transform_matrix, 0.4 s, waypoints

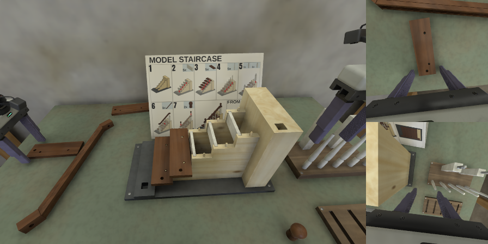R 390 -380 909, 0 0 -100, 0 -100 0, 68. L 558 486 741, 0 0 -100, -100 -1 0, 84. Base. Head -5 42. Camera 153 -7 1192, 74 -6 -67, -8 -100 0
right matrix: 1.000 -0.003 0.001 0.390 -0.003 -1.000 0.002 -0.380 0.001 -0.002 -1.000 0.909; gripper: 0.068
left matrix: 0.013 -1.000 0.000 0.558 -1.000 -0.013 -0.001 0.486 0.001 0.000 -1.000 0.741; gripper: 0.084
base: 0.000 0.000 0.000
head: -0.082 0.733

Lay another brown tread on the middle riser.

left matrix: 0.013 -1.000 0.000 0.558 -1.000 -0.013 0.003 0.487 -0.003 0.000 -1.000 0.733
